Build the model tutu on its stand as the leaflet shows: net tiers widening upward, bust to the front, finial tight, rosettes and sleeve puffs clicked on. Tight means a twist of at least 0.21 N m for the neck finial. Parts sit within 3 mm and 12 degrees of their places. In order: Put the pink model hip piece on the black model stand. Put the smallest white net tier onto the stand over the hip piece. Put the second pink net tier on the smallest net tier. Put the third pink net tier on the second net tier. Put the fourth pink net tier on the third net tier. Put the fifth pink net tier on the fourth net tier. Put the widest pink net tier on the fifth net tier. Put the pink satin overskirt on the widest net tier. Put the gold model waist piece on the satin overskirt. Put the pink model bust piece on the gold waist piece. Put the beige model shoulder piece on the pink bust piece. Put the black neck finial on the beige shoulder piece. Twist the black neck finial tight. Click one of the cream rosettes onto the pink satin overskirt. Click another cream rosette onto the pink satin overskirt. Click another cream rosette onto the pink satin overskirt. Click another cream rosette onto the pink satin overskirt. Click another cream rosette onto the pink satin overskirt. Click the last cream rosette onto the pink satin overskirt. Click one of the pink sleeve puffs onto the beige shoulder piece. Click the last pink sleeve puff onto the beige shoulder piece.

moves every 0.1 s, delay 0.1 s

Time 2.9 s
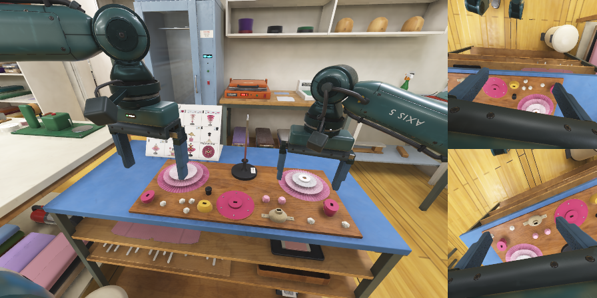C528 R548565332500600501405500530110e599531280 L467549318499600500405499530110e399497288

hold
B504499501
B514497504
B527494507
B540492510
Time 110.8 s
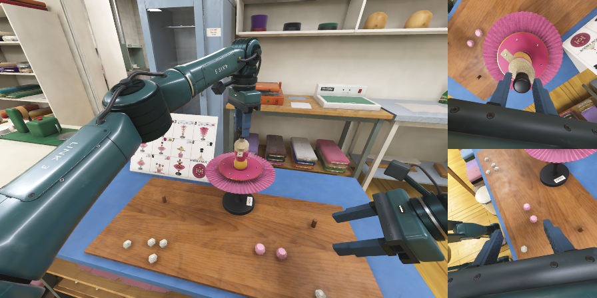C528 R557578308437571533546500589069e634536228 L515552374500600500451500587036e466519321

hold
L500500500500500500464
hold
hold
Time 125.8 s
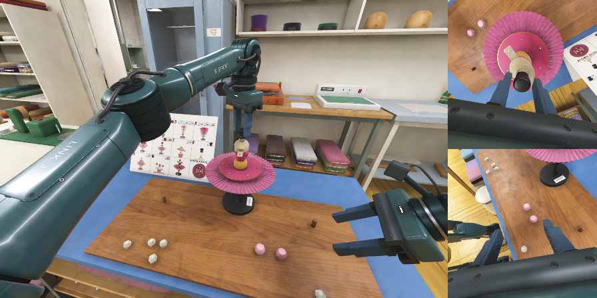C528 R557578308437571533546500589069e634536228 L515552374501600500447500585036e466519321

hold
hold
hold
hold
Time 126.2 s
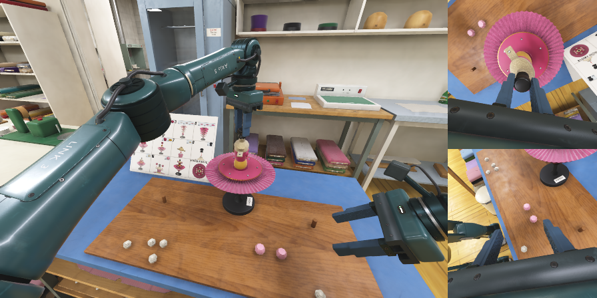C528 R557578308437571533546500589069e634536228 L515552374501600500447500585026e466519321

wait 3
L500500500500523500500
L500500500501547500500
L500500500501554499500
L500500500501553499500
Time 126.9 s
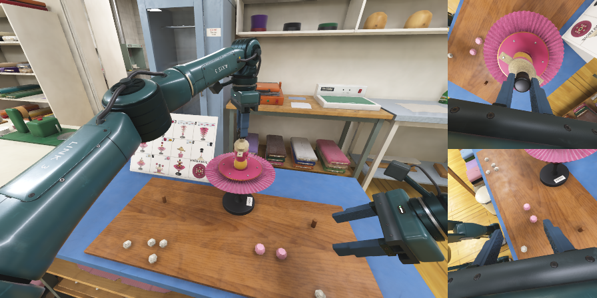C528 R557578308437571533546500589069e634536228 L515552374501600500500500600026e466519321

L500500500501554500500
L500500500501555500500
L500500500501555499500
L500500500501554499500
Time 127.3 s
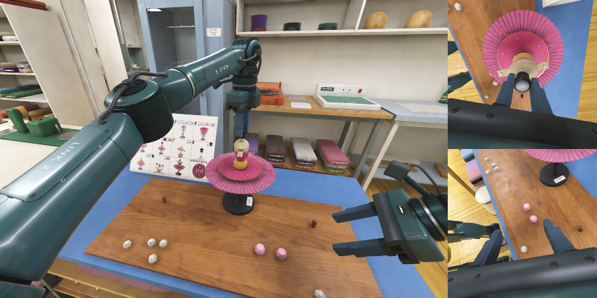C528 R557578308437571532546500589069e634536228 L515552374500600499574501567026e467519321

L500500500501554498500
L500500500501555498500
L500500500501555498500
L499499500501555499500
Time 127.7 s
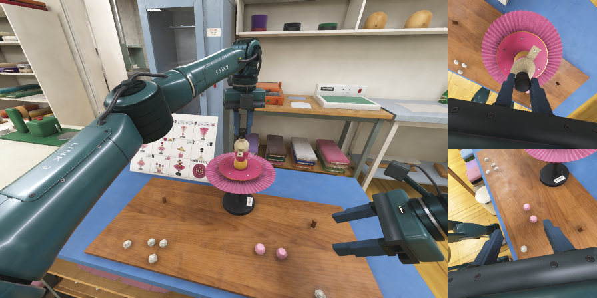C528 R557578308437571532546500589069e634536228 L515552374500600500600500491026e467520321

L499499500500554499500
L499499500500554499500
L500499500500554499500
L499499500500554498500
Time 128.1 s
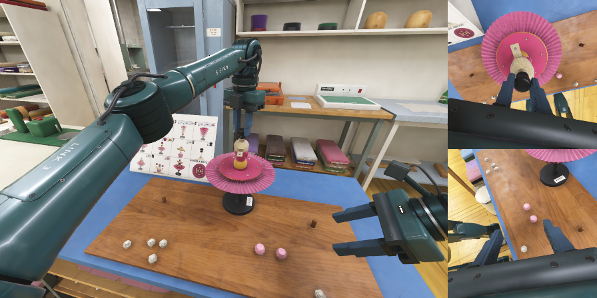C528 R557578308437571532546500589069e634536228 L515552374499600500560500420026e467520321

L499499500500554498500
L499499500500554499500
L499499500500555499500
L499499500501555499500
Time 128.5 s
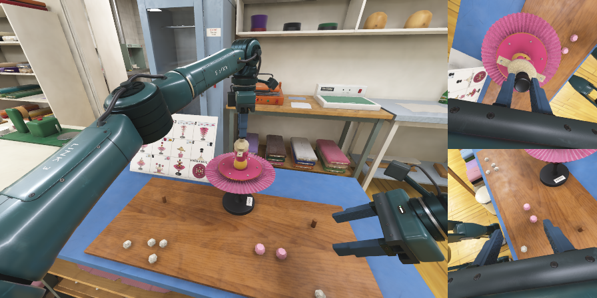C528 R557578308437571533546500589069e634536228 L515552374500600500481500402026e466520321

L499499500501554499500
L499499500501554499500
L500499500501555499500
L500499500501554499500
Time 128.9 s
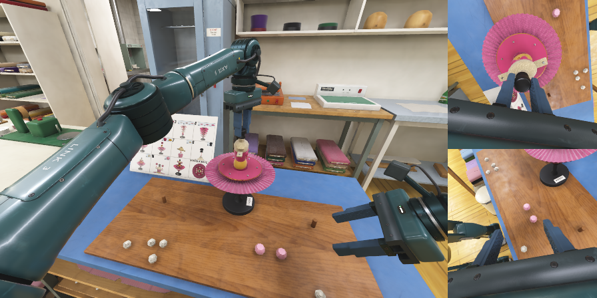C528 R557578308437571532546500589069e634536228 L515552374500600499415500448026e466520321

L500499500501554499500
L499499500501554499500
L499499500501554499500
L500499500501551499500
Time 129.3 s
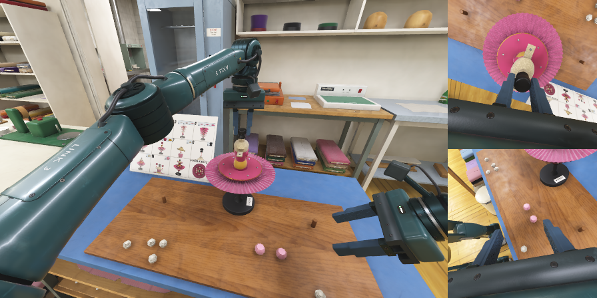C528 R557578308437571532546500589069e634536228 L515552374500600500404499528026e466521321

L500499500500531499500
L499499500500511499500
hold
hold
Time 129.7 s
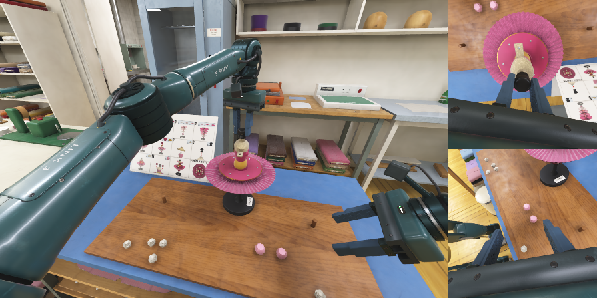C528 R557578308437571532546500589069e634536228 L515552374500600501416500554026e466521321

L500499500499499499514
L500499500499499499510
hold
L500500500500500500500
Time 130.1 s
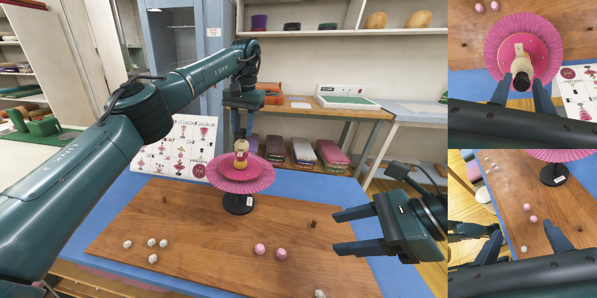C528 R557578308437571533546500589069e634536228 L515552374501600500415501553036e466521321

L500501500500496500500
L500501500500478501500
L500500500500459501500
L500500500500450501500
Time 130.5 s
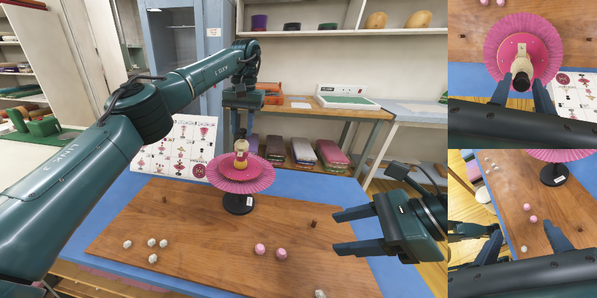C528 R557578308437571533546500589069e634536228 L515552374500600500403500523036e466521321

L500500500499449500500
L500500500499449500500
L500500500500448501500
L501500500500448501500
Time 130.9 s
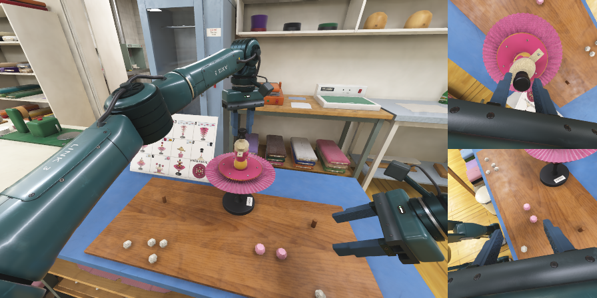C528 R557578308437571533546500589069e634536228 L515552374500600500415500447036e466521321

L500500500499449500500
L500500500499449500500
L500500500500448501500
L500499500500449501500
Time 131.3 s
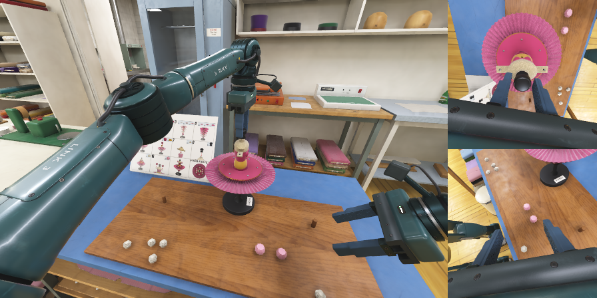C528 R557578308437571533546500589069e634536228 L515552374500600500468500405036e466520321

L500499500499448501500
L500500500499448500500
L500501500500449501500
L499501500500449501500
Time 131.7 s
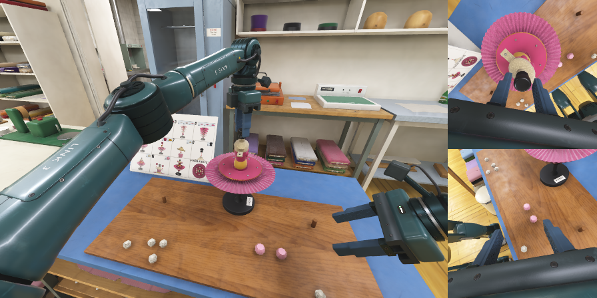C528 R557578308437571533546500589069e634536228 L515552374500600500554500416036e466520321

L500500500499449501500
L500499500499448500500
L501500500500449500500
L500500500500448501500
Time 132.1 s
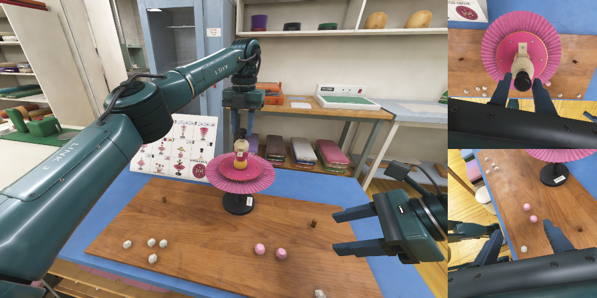C528 R557578308437571533546500589069e634536228 L515552374501600500598499478036e466520321

L500500500499448501500
L500500500499448501500
L500500500499449501500
L500500500500449501500
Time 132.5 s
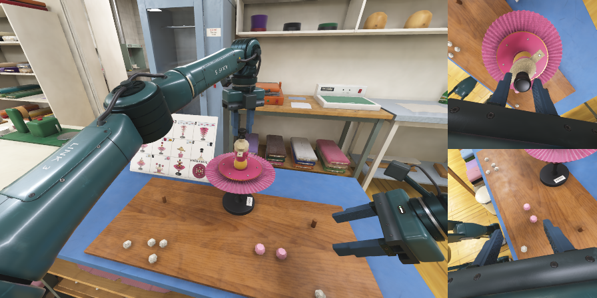C528 R557578308437571533546500589069e634536228 L515552374500600500584500554036e467520321

L500500500500448501500
L500500500499448500500
L500500500499453500500
L499500500500471501500
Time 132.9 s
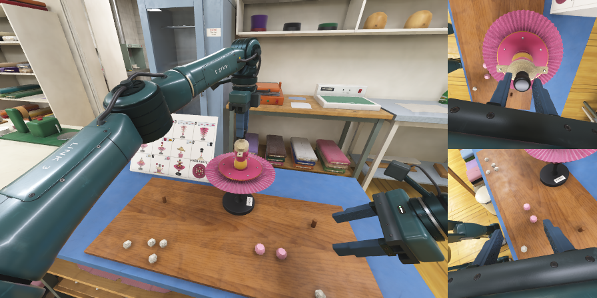C528 R557578308437571533546500589069e634536228 L515552374501600500523500597036e466520321

L500500499500490500500
hold
L500500500500500500464
hold
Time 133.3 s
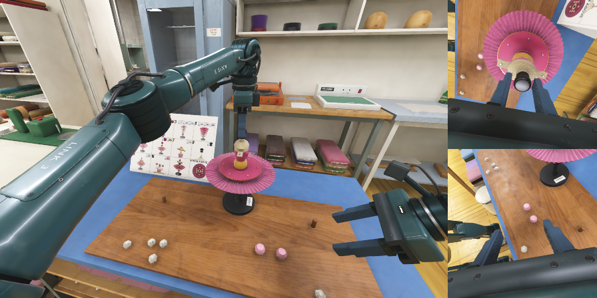C528 R557578308437571533546500589069e634536228 L515552374501600500513500599031e466520321

hold
hold
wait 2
R503515498500492501472 L500500500500523500500
R505529495500484501500 L500500500500544500500
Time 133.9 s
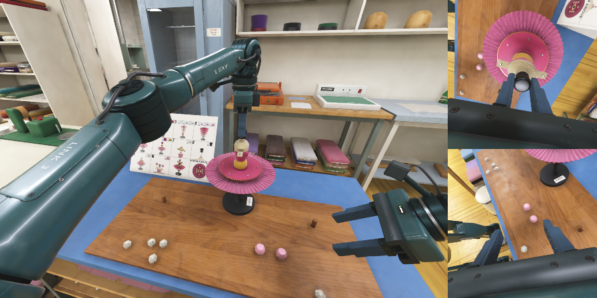C528 R557579308437571531544500590069e634537229 L515552374500600500519500598026e466520321

R505534493500482501500 L500500500500550499500
R505534493501482501500 L500500500501552499500
R505533494501482502500 L500500500501551499500
R505533494500482502500e496512516 L500500500501552499500
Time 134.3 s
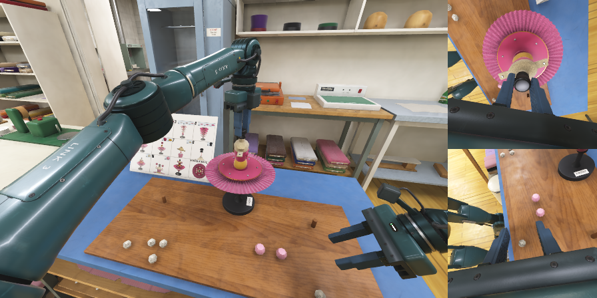C528 R559594305429569513518500598041e633545233 L515552374500600500582500557026e467520321

R505534494500482501500e494511520 L500500500501552499500
R505534494500482501500 L500500500501552498500
R506534493500482501500 L500500500500551498500
R505531494500483501500 L500500499500552499500
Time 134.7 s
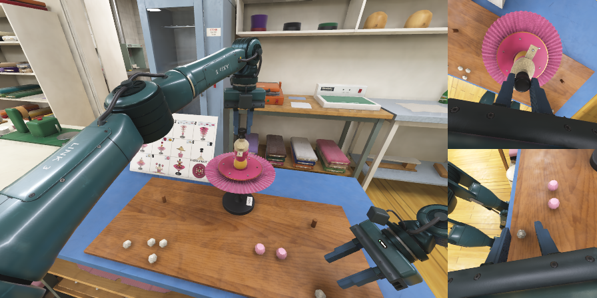C528 R561607303426568495494501600041e631549240 L515552374500600500600500492026e467520321

R503519496500490501500 L499500499500551499500
L499500500500552499500
L499500500500552499500
R500499500500500499500 L499500500500551499500
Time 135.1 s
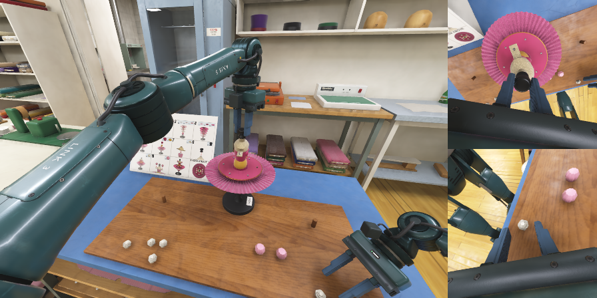C528 R563616302427566483478500598041e628553245 L515552374500600501556501417026e467520321

L499500500500551499500
L499500500500552499500
L499500500500552499500
L499500500500551499500
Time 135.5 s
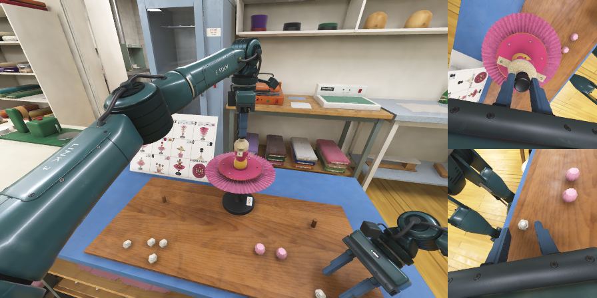C528 R563615302427567483478501598041e628553245 L515552374500600500481500402026e466520321

L499500500501551499500
L499500500501552499500
L499500500501552500500
L499500500501551500500
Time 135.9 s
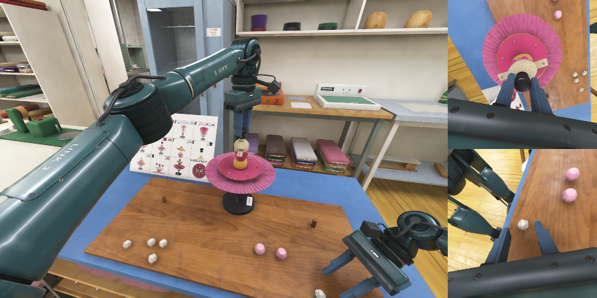C528 R563615302427567483478501598041e628553245 L515552374501600500418501443027e466521321

L500499499500542500500
R500500500 L500499499500532500500
L499500499500527500500
L499500499500527500500
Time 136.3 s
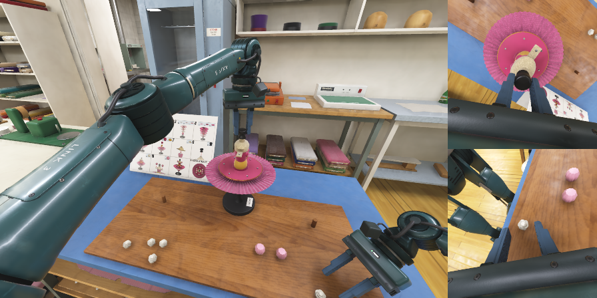C528 R563615302427567483478500598041e628553245 L515552374500600500400500493027e466521321

L499500499500527500500
L499500500500527500500
L499500500500526500500
L499500501501524500500
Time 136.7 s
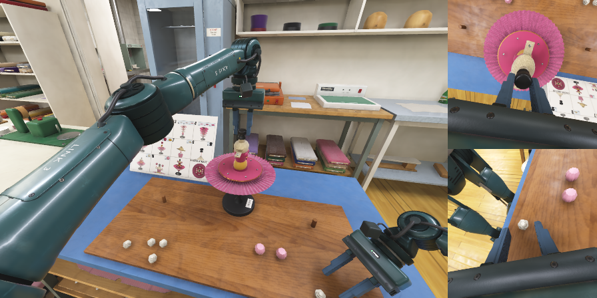C528 R563615302427567483478500598041e628553245 L515552374500600499407501537027e467521321

L499499501501516500500
hold
hold
hold
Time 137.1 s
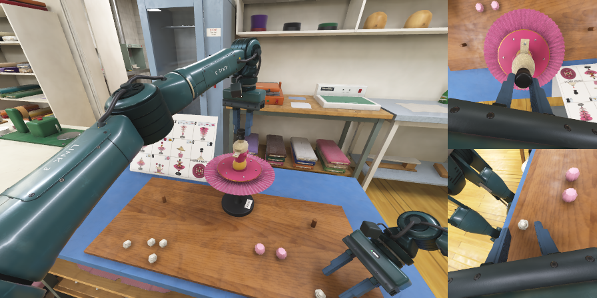C528 R563615302427567483478500598041e628553245 L515552374500600500415500553026e466521321

L499500500500500500514
L499500500500500500512
hold
hold
